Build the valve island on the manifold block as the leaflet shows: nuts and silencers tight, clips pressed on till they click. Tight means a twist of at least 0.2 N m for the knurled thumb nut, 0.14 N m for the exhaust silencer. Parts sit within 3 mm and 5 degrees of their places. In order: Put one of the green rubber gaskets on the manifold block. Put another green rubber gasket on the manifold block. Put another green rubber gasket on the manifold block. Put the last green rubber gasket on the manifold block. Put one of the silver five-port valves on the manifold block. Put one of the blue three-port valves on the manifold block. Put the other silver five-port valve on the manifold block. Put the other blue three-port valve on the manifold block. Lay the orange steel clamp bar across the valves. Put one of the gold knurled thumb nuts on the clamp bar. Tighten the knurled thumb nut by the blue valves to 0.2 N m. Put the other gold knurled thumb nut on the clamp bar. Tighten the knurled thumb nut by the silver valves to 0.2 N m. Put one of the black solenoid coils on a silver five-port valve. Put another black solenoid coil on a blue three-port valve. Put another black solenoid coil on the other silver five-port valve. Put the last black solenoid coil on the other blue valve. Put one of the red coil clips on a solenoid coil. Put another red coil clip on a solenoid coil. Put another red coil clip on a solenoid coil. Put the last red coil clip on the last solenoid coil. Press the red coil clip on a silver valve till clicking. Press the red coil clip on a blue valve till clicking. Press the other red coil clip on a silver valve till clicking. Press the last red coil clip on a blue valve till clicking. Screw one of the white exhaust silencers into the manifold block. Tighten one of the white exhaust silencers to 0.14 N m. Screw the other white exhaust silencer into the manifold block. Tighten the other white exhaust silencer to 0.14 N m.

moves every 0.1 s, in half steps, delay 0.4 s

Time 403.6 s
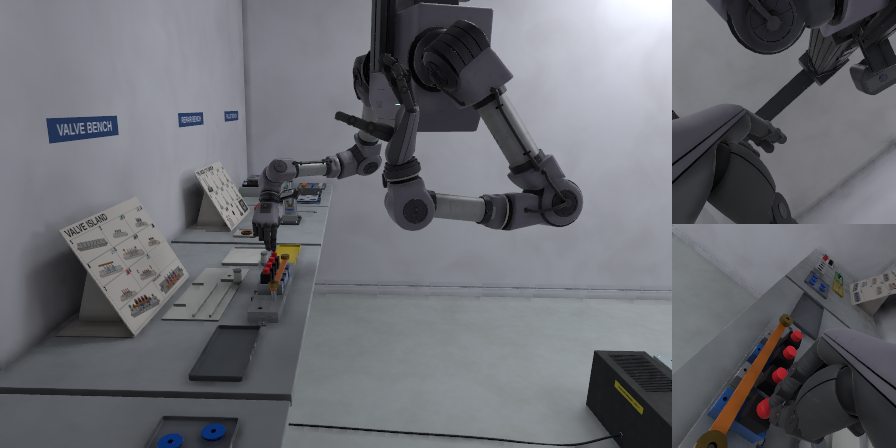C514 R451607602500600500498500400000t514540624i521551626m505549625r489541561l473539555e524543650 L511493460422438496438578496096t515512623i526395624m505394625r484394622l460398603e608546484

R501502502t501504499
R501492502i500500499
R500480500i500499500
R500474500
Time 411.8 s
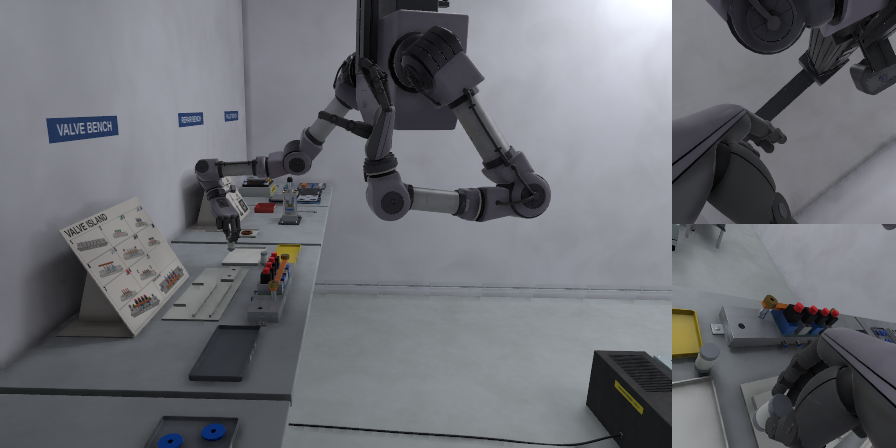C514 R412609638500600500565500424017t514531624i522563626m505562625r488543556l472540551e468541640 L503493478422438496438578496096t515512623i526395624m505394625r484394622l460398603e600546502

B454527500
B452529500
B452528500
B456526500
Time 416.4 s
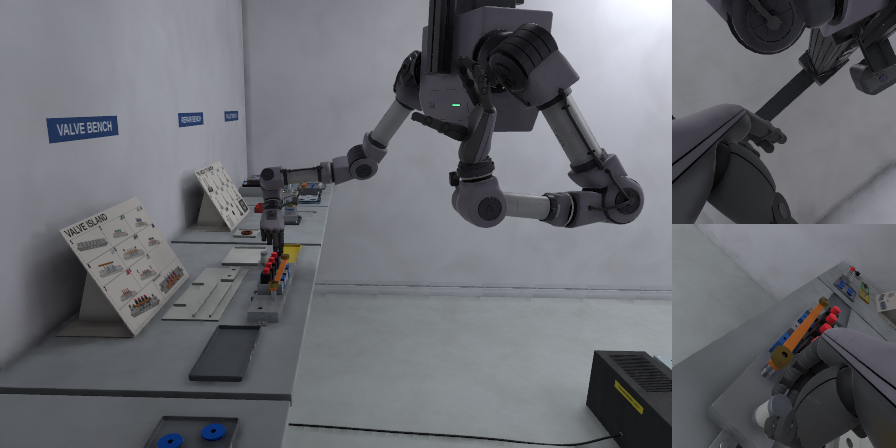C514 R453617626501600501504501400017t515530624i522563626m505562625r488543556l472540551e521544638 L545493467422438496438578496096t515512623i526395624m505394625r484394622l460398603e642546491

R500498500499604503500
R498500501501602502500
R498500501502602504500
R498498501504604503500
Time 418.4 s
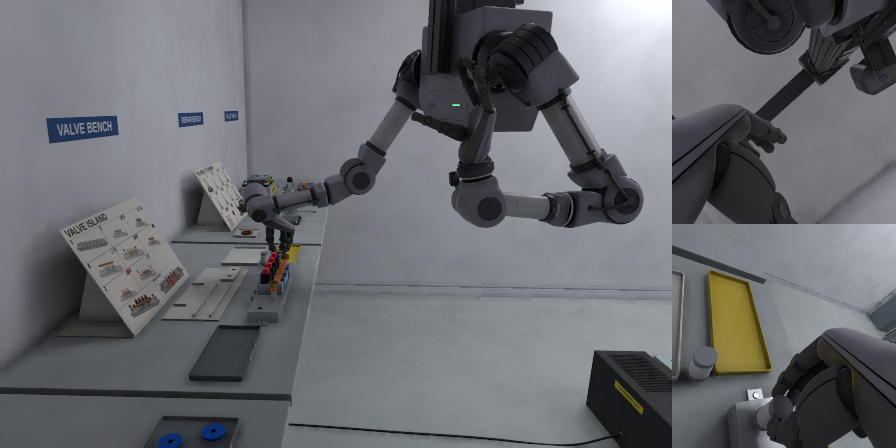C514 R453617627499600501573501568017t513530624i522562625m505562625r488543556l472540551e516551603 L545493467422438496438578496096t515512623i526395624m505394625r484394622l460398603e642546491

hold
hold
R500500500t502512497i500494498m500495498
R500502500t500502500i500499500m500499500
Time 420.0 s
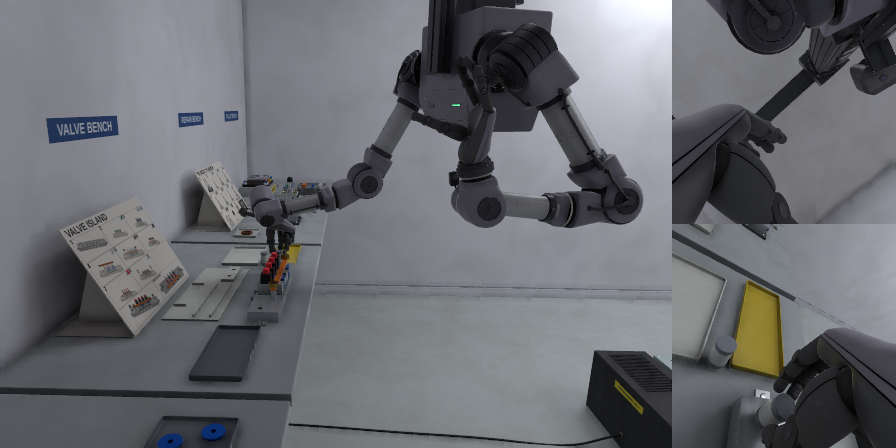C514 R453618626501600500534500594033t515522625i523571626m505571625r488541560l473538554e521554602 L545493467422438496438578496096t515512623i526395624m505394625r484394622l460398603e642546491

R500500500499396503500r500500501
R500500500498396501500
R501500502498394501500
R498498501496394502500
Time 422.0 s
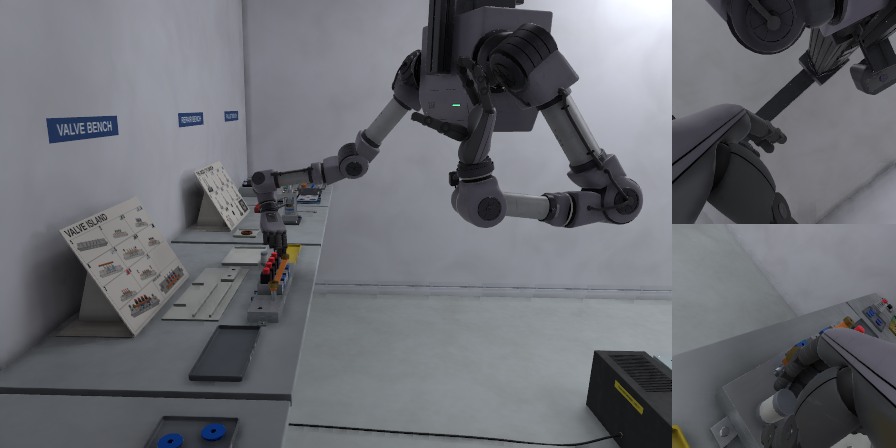C514 R453619627498600500547501412034t515522625i523571626m505571625r489540566l473538559e513542632 L545493467422438496438578496096t515512623i526395624m505394625r484394622l460398603e642546491

R504498498503464496500
R502498499502486499500
hold
hold
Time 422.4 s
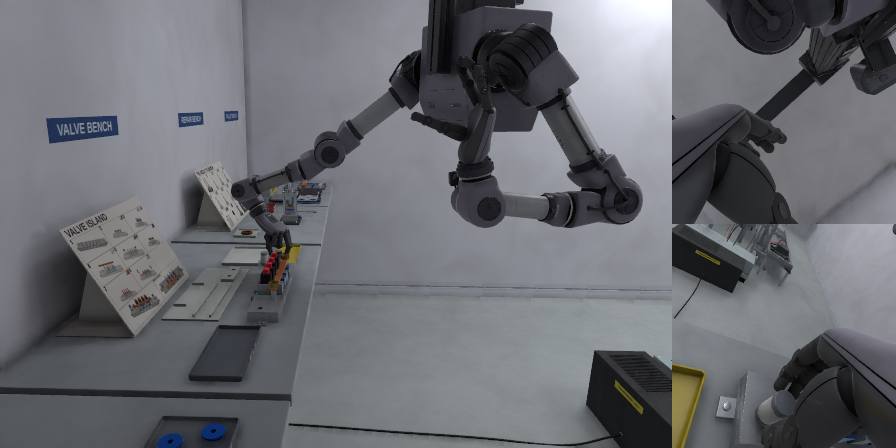C514 R452618627499600499593500463034t515522625i523571626m505571625r489540566l473538559e495532613 L545493467422438496438578496096t515512623i526395624m505394625r484394622l460398603e642546491

R499498498t500502500i500498500m500499500
R499498498t500506500i499494500m500496500
Rm500495500
R499500498500502500500t500506500i499494500m500495500
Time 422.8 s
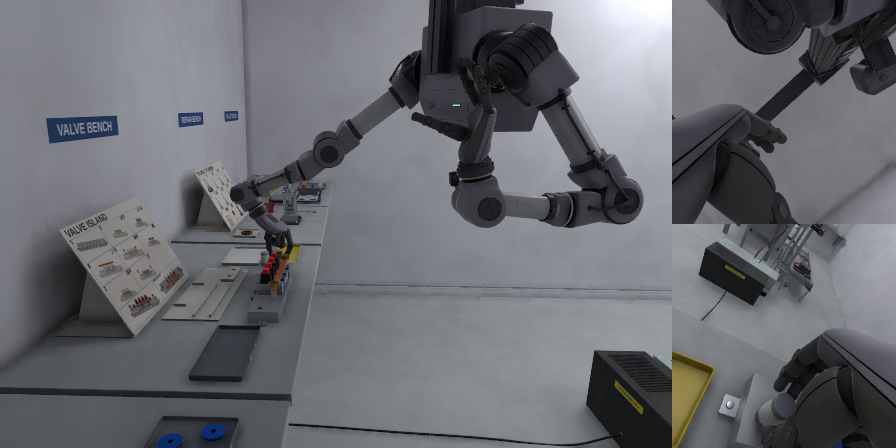C514 R453618627500600500596500474034t515522625i523571626m505571625r489540566l473538559e494532610 L545493467422438496438578496096t515512623i526395624m505394625r484394622l460398603e642546491

R499498498502504499500t500505500i499494500m500495500
R499498498502510499500t500505500i499494500m500495500
R499500498500532500500t500500499i500499499m500495500
R499500498498558501500m500495500
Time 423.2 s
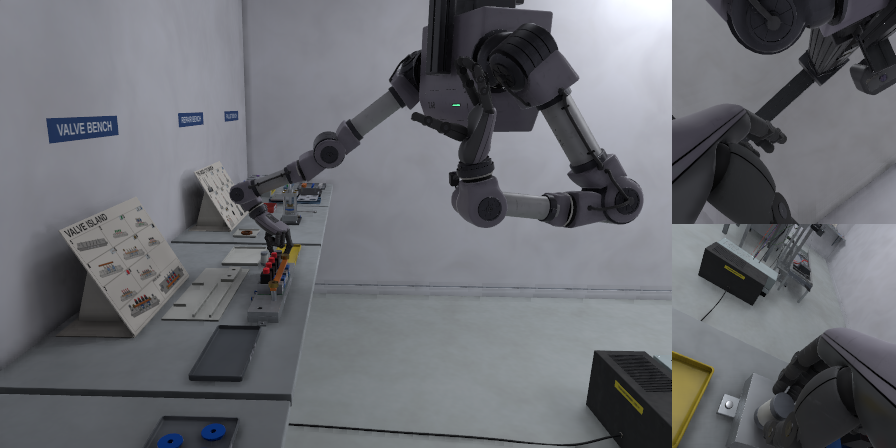C514 R453618626500600500596500473024t515527625i522566626m505567625r489540566l473538559e494532610 L545493467422438496438578496096t515512623i526395624m505394625r484394622l460398603e642546491

R500500500498582501500t501504499i500495499m500500499
R498500501501598502500t501510498i499491498m500498498r500500499l500500499
R500500504501606502500t502517496i499489498m500497498r500500497l500500497
R501500502498604501500t502518495i499488497m500493498
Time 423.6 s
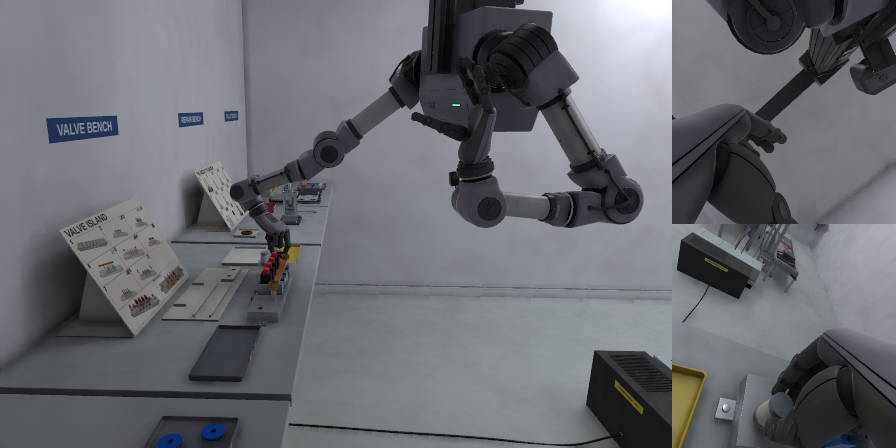C514 R453618626500600501590500457019t515529625i522564626m505562626r489540566l473538559e494532612 L545493467422438496438578496096t515512623i526395624m505394625r484394622l460398603e642546491

R501500502496606502500t503517495r500500497
R502500499497606504500t504517495i499488496r500500497l500500498
R502500499499608503500m500495498l500500498
R502500499499606503500r500500497l500500498
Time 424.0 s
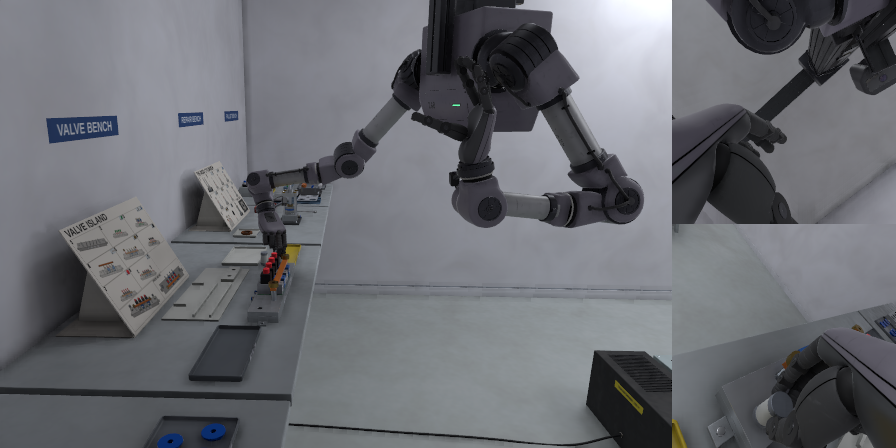C514 R453618626501600502538502408017t513530624i522563626m505561624r489540564l473538557e510542628 L545493467422438496438578496096t515512623i526395624m505394625r484394622l460398603e642546491

R502500499499604503500r500501497l500501498
R502500499499602503500
R501500497500600504500t505518495r500501498l500501498
R501498497502600504500
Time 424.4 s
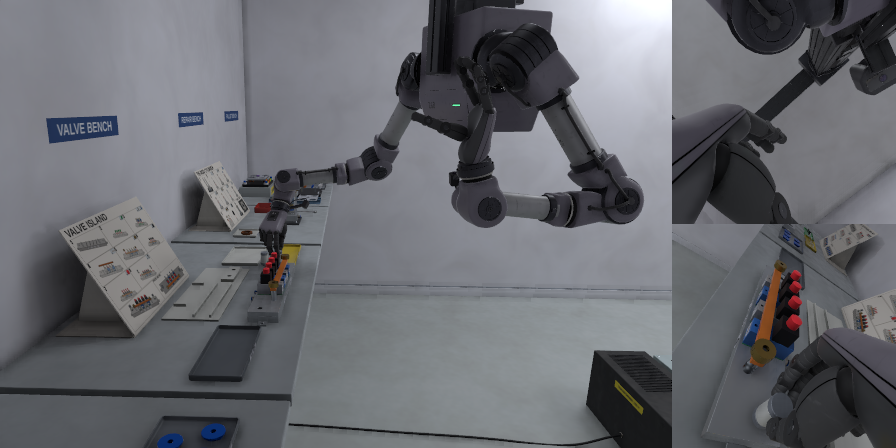C514 R453618626502600502460502408016t513530624i522562626m505559625r489540561l473538555e533546645 L545493467422438496438578496096t515512623i526395624m505394625r484394622l460398603e642546491

R503498496501604502500r500501498l500501498
R500500496502606504500
R500500496504604503500
R499498494503604501500
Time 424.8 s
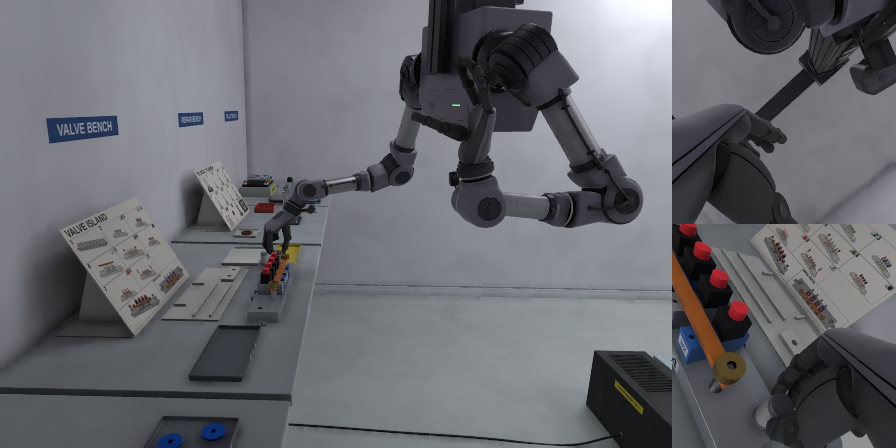C514 R453618627502600500408502461016t513530625i522562626m505559625r488541558l472539553e551550645 L545493467422438496438578496096t515512623i526395624m505394625r484394622l460398603e642546491

R497498495503606501500
R497498495503608501500
R495498496503606501500
R495498496503606501500
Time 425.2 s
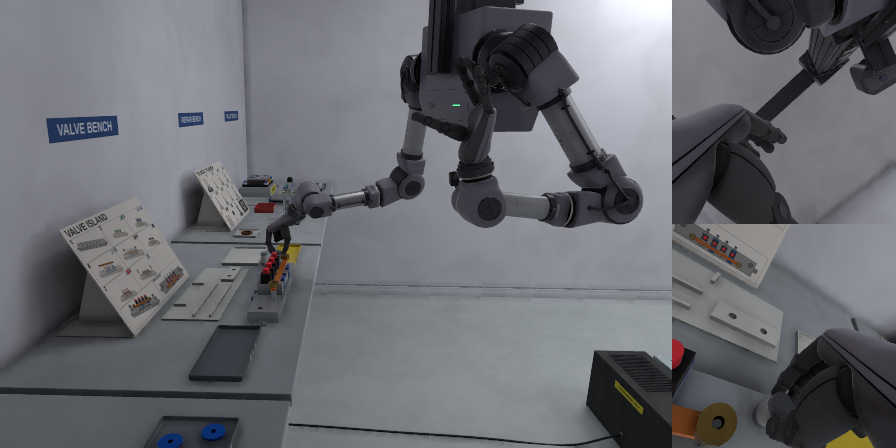C514 R453618627501600500408501538016t514531625i522563626m505560625r488542556l472540551e557558628 L545493467422438496438578496096t515512623i526395624m505394625r484394622l460398603e642546491

R495498496502604499500
R495498498502602499500
R495498498502604499500
R495498498502604499500
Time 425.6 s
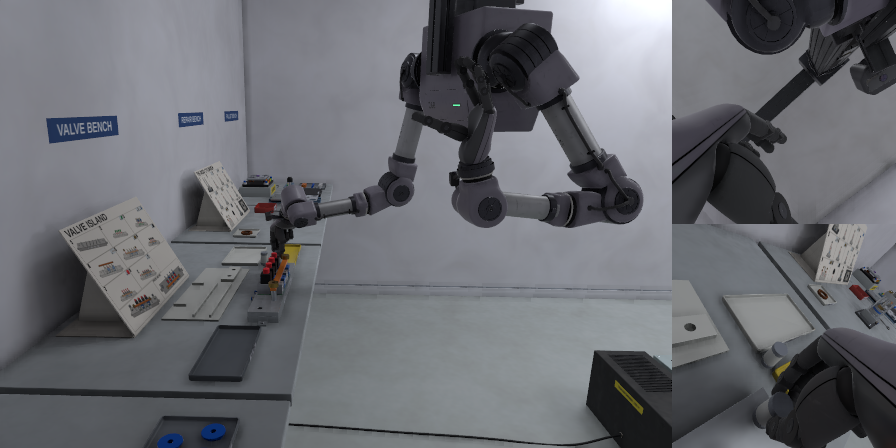C514 R453618626500600499465501594016t513531625i522563626m505560625r488542556l472540551e546561611 L545493467422438496438578496096t515512623i526395624m505394625r484394622l460398603e642546491

R495496498501606497500t506517495r500501500
R496496500501604497500
R496496500502590499500
R496496502500568500500
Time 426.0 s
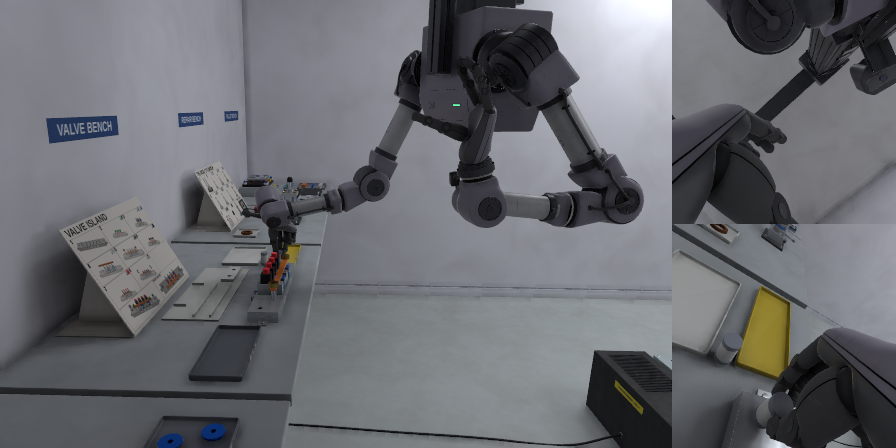C514 R453618626499600500542500591016t513531625i522563626m505560625r488542556l472540551e526556603 L545493467422438496438578496096t515512623i526395624m505394625r484394622l460398603e642546491

R496496502500540500500
hold
hold
Rt503514496i499489497m500496498
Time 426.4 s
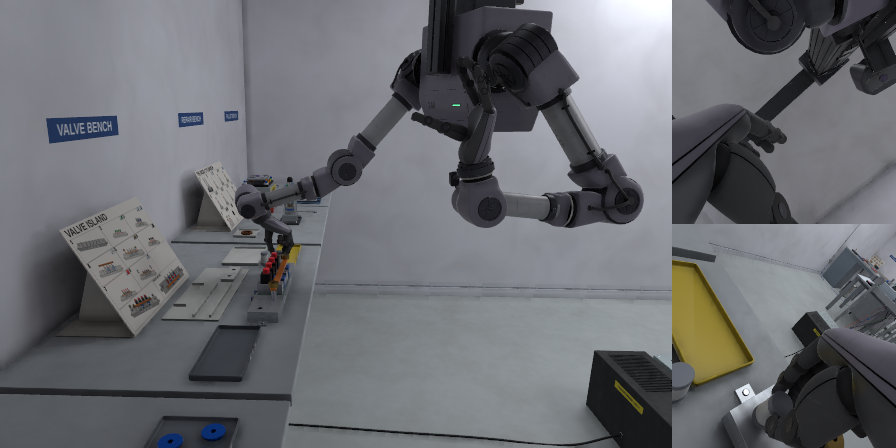C514 R453618626500600501591500541016t515531625i522564626m505560625r488543556l472540551e506544603 L545493467422438496438578496096t515512623i526395624m505394625r484394622l460398603e642546491

Rt501506499i500495499m500498499
R497496504500498500500t500499500i500501500m500501500
R497498504500492500500
R499498503500468500500t500499500m500501500
R498498501500442500500i500501500
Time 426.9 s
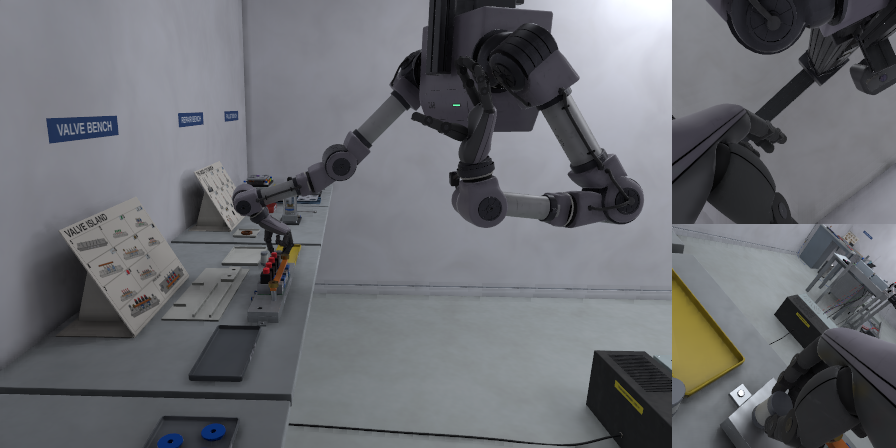C514 R453618626500600501595499531016t515531625i522564626m505560625r488543556l472540551e502541604 L545493467422438496438578496096t515512623i526395624m505394625r484394622l460398603e642546491

R499500503500418500500t500498499i500502499m500501499
R498500501500400500500t500494499i501506499m500506499r500499502l500499502
R500500500500396500500t500493500i501506499m500509499r500499505l500499504
R502500499500394500500t500495500i500504500m500509500r500499505l501498505
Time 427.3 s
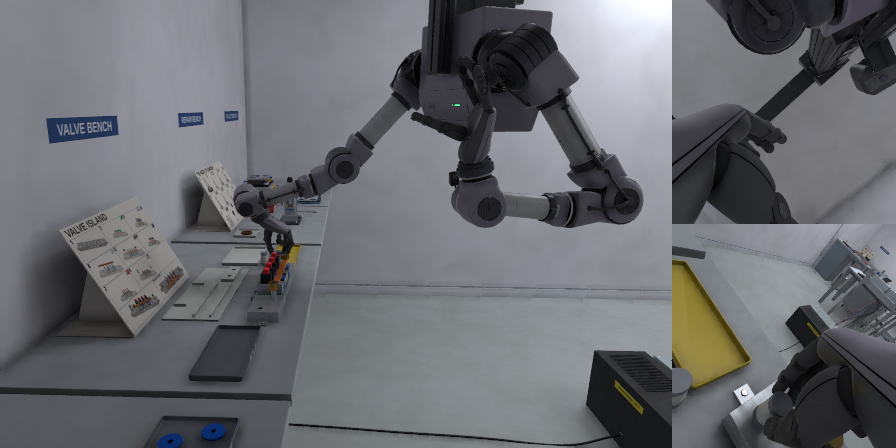C514 R453618626500600500589500546020t515529625i522566626m505562625r488543556l472540551e504543603 L545493467422438496438578496096t515512623i526395624m505394625r484394622l460398603e642546491

R502502499500396500500i500501500m500504500r500499505l500498505
R502502499500398500500m500500501r500499505l500499504
R500502500501396502500i500499500r500499504l500500503
R501502502499396503500r500499503
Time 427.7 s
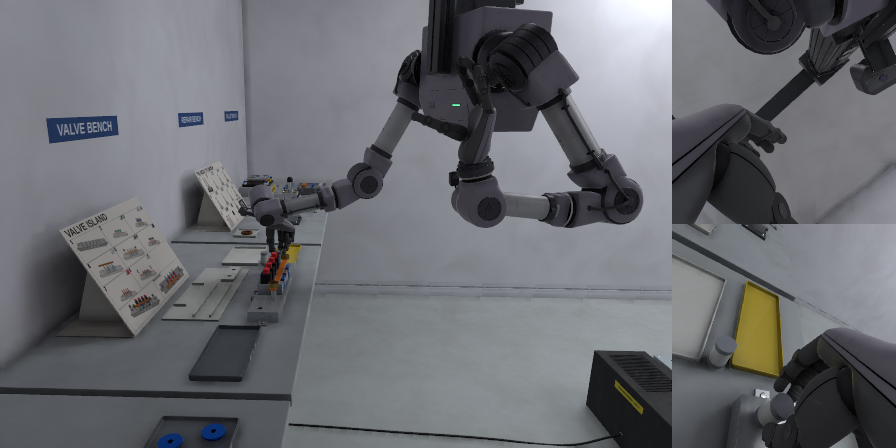C514 R452618626501600500534500594033t515523624i523572625m505570625r488542559l473539554e521554602 L545493467422438496438578496096t515512623i526395624m505394625r484394622l460398603e642546491

R503502501498396501500
R502502499498396501500
R500502500497396499500
R501500502497396499500
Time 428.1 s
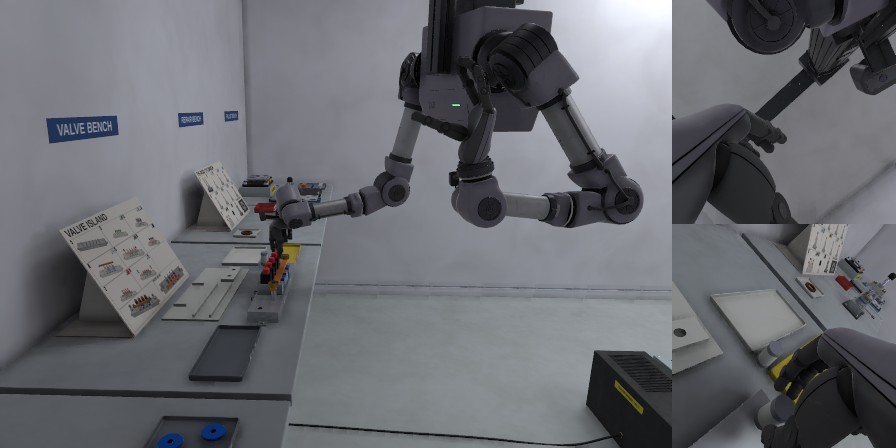C514 R453618626501600501456500590034t515522624i523571625m505572626r489541565l473538559e542561608 L545493467422438496438578496096t515512623i526395624m505394625r484394622l460398603e642546491

R499500503496396500500
R500500500496398500500
R498500501496398500500
R498500501496398500500
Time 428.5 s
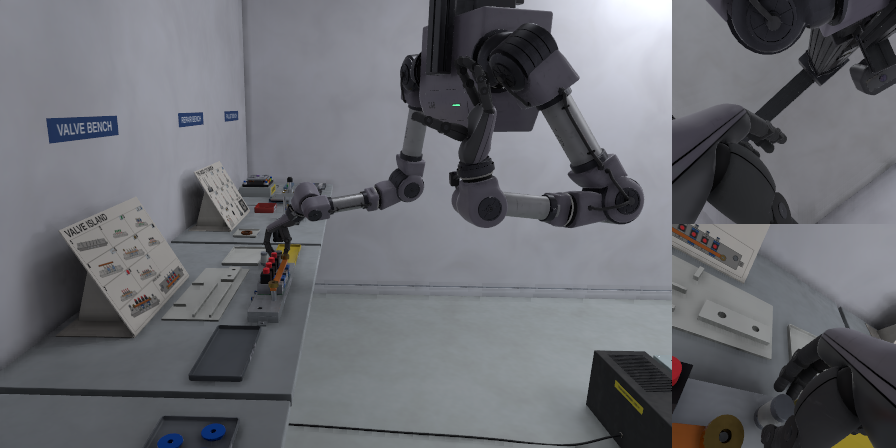C514 R453618626502600502405501531034t515522624i523571625m505571626r489540566l473538559e556560624 L545493467422438496438578496096t515512623i526395624m505394625r484394622l460398603e642546491

R498498501496398497500
R500498500496396497500
R498498501496398497500
R500498500496394497500
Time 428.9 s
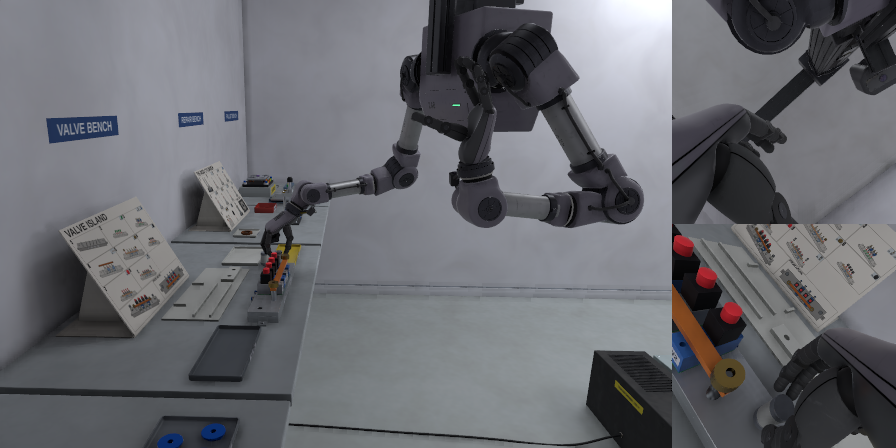C514 R453618626500600502410501456034t515522624i523571625m505571626r489540566l473538559e554552642 L545493467422438496438578496096t515512623i526395624m505394625r484394622l460398603e642546491

R499496498495396496500
R499498498498396496500
R498498496500396496500
R500498496500394496500
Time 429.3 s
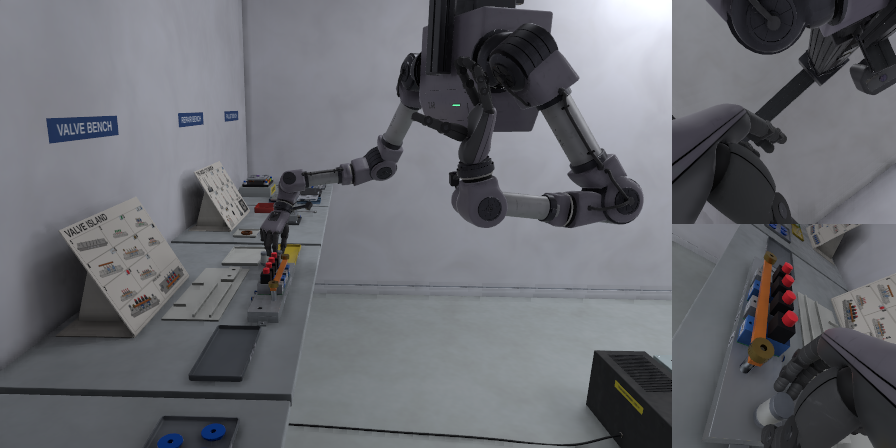C514 R453618627499600502469502405034t515522624i523571625m505571626r489540566l473538559e537546647 L545493467422438496438578496096t515512623i526395624m505394625r484394622l460398603e642546491

R500498496500396496500
R503498496502396495500
R502496495502412495500
R502496495503432496500
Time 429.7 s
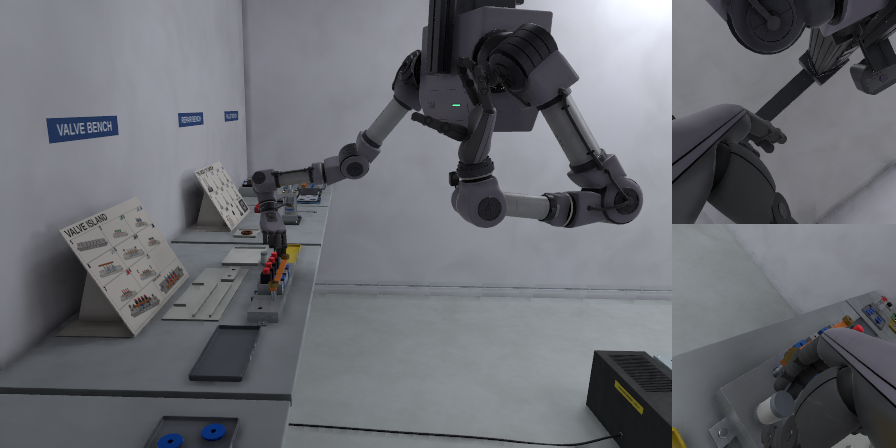C514 R452618627498600501546501411034t515522624i523571625m505571626r489540566l473538559e514543632 L545493467422438496438578496096t515512623i526395624m505394625r484394622l460398603e642546491

R502496499502462499500
hold
hold
hold
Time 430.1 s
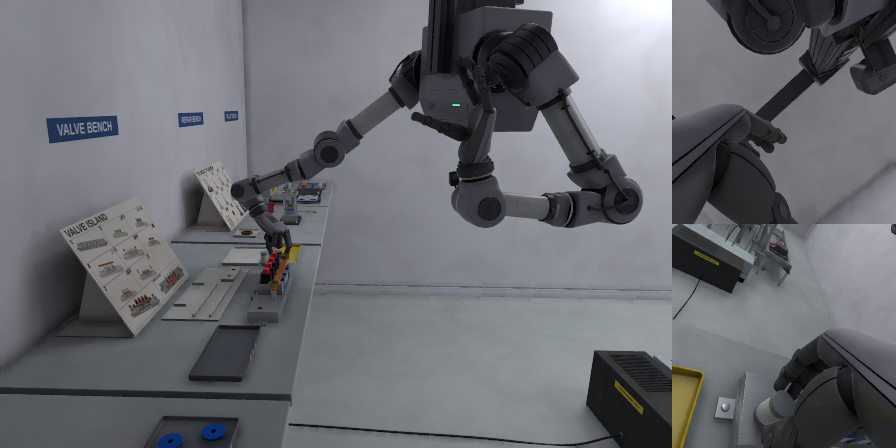C514 R452618626500600499593500463034t515522624i523571625m505571626r489540566l473538559e495532613 L545493467422438496438578496096t515512623i526395624m505394625r484394622l460398603e642546491

R501500497
hold
Rt500503500i500496500m500496500
Rt500504500i499495500m500494500
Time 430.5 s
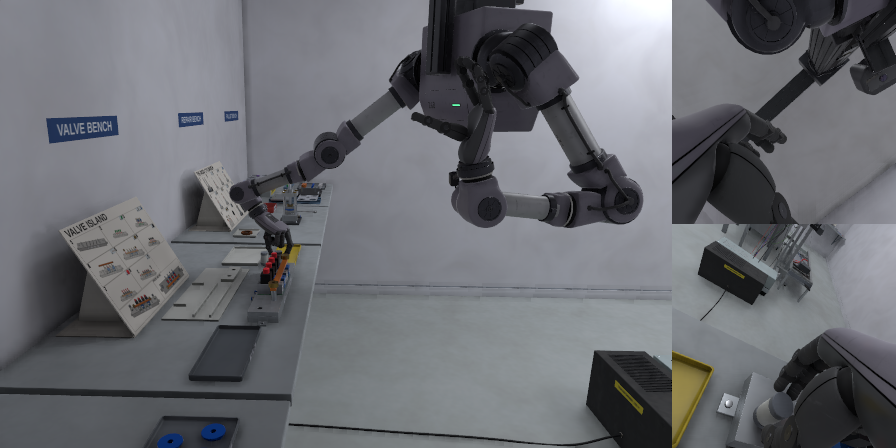C514 R453618626500600500596500473034t515522624i523571625m505571626r489540566l473538559e495532610 L545493467422438496438578496096t515512623i526395624m505394625r484394622l460398603e642546491

Rt500504500i499494500
Rt500504500i499494500m500494500
R500500500501502497500t500504500i499494500m500494500
R500502500501504497500t500504500i500499499m500494499
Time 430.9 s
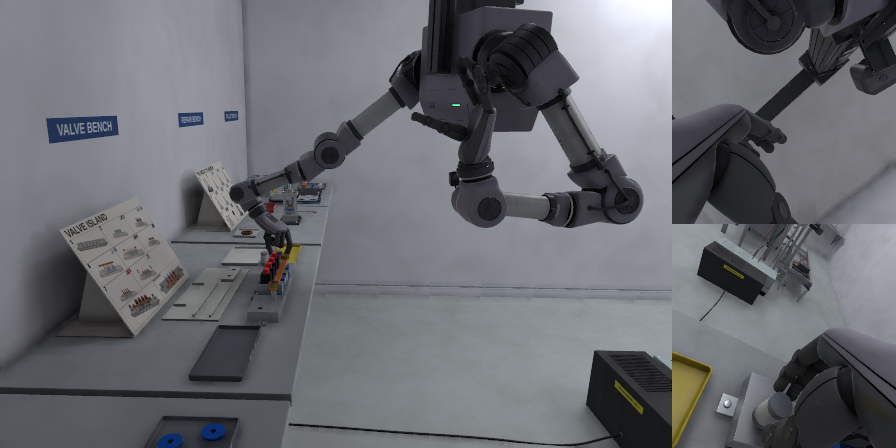C514 R453618626500600500596500473031t515524624i522569626m505569626r489540566l473538559e495532610 L545493467422438496438578496096t515512623i526395624m505394625r484394622l460398603e642546491

R498498501500516500500t500499500m500494499e506504511
R500500500500542500500t500502500i500495499m500498499
R501500502501568502500t500507498i499491498m500496498r500500499l500500499
R497498504501590502500t502516496i499491499m500495498r500500497l500500497
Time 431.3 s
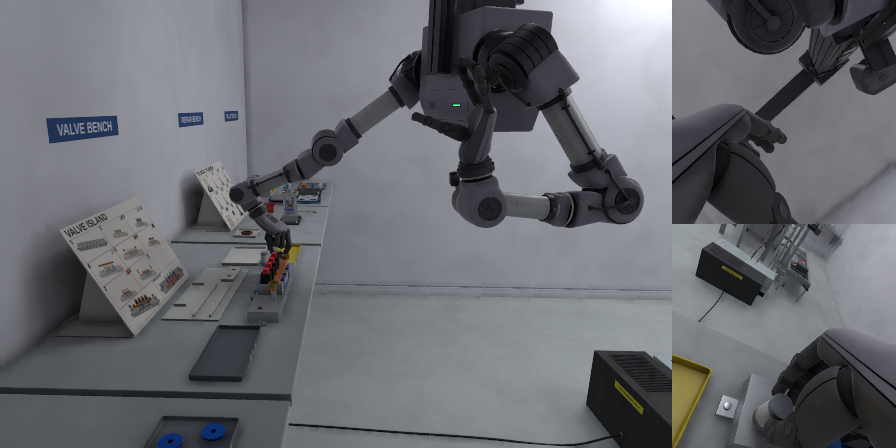C514 R453618626501600501596499472020t515528624i522563626m505562626r489540566l473538559e493530610 L545493467422438496438578496096t515512623i526395624m505394625r484394622l460398603e642546491

R502500504499602503500t502515496i499489497m500493497
R499500503498606501500t503516495m500493497r500500497
R501500502498606501500t503515496i499489497r500500497l500500498
R501498502498604501500l500500498
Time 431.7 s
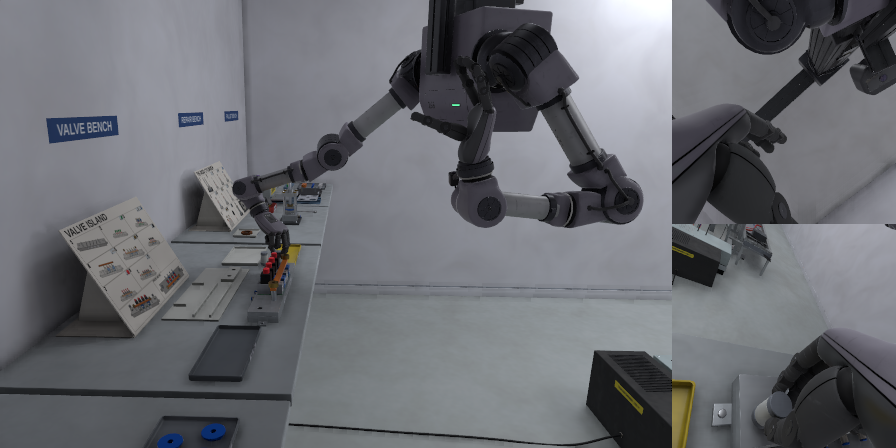C514 R453618626500600501578501438018t514529624i522563626m505560625r489540565l473538559e497534616 L545493467422438496438578496096t515512623i526395624m505394625r484394622l460398603e642546491

R503498501499606503500r500500497l500500498
R503500501499606503500r500501497l500501498
R503500501499604503500
R504500500499602503500r500501498l500501498
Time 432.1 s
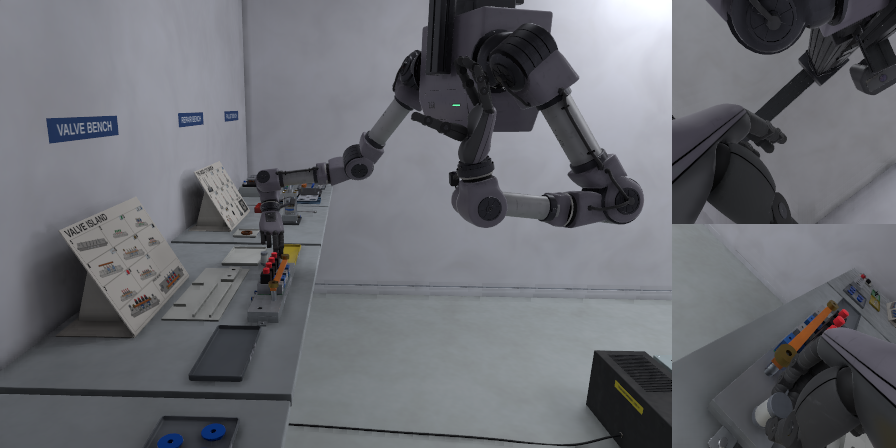C514 R453618626501600502511502401016t514529624i522562626m505559625r489540561l473538555e518544635 L545493467422438496438578496096t515512623i526395624m505394625r484394622l460398603e642546491

R504500498499602503500
R504498498499600503500r500501498l500501498
R503498496501602502500
R503500496502602504500
